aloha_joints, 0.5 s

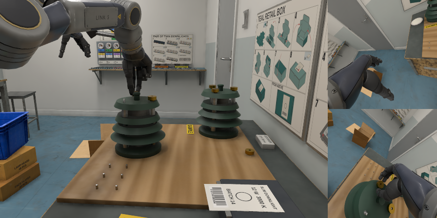R joints 69 33 -88 97 46 -63 -22, 462 -160 192, 0 -2 -100, 74 68 -1, 27, tips 15 26 124, 24 68 125, 6 68 125, -10 41 64, -22 40 58. L joints 18 9 0 118 11 -92 -14, 435 273 289, 0 0 -100, -100 0 0, 96, tips 15 12 123, 21 -106 124, 4 -106 125, -13 -107 122, -28 -104 102. Torso joints 758. Base. Camera 67 -813 321, 60 76 -25, 79 -62 0
[0.309, 0.154, 0.007, 2.067, 0.188, -1.600, -0.251, 1.00, 0.015, 0.012, 0.123, 0.021, -0.106, 0.124, 0.004, -0.106, 0.125, -0.013, -0.107, 0.122, -0.028, -0.104, 0.102, 1.205, 0.581, -1.534, 1.698, 0.800, -1.099, -0.381, 0.28, 0.015, 0.026, 0.124, 0.024, 0.068, 0.125, 0.006, 0.068, 0.125, -0.010, 0.041, 0.064, -0.022, 0.040, 0.058, 0.758, 0.000, 0.000, 0.000]

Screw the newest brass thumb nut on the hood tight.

[0.310, 0.153, 0.008, 2.069, 0.188, -1.600, -0.252, 1.00, 0.015, 0.012, 0.123, 0.021, -0.106, 0.124, 0.004, -0.106, 0.125, -0.013, -0.107, 0.122, -0.028, -0.104, 0.102, 0.821, 0.900, -1.388, 1.242, 1.522, -1.403, -1.455, 0.28, 0.015, 0.026, 0.124, 0.024, 0.067, 0.125, 0.006, 0.067, 0.125, -0.010, 0.041, 0.065, -0.021, 0.039, 0.060, 0.758, 0.000, 0.000, 0.000]
